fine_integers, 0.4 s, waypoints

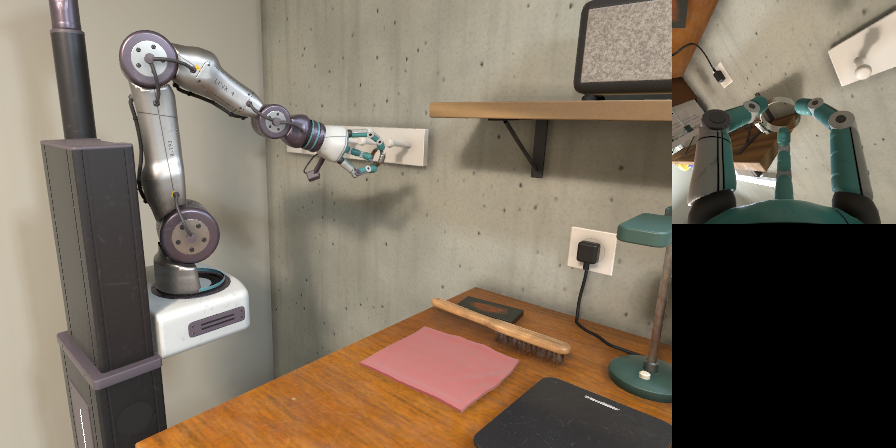R 418 -123 310, 89 -31 -33, 43 37 82, 35, tips 0 -25 122, 17 10 122, -24 14 122. Camera -317 -805 410, 66 71 -24, 73 -68 0
41823,-12334,31008,12440,14865,4875,3480,0,-2506,12246,1694,978,12234,-2396,1383,12240

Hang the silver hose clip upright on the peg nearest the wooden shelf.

47490,-5331,33585,11509,12173,9666,2001,0,-1677,11970,692,435,11788,-1279,732,11870
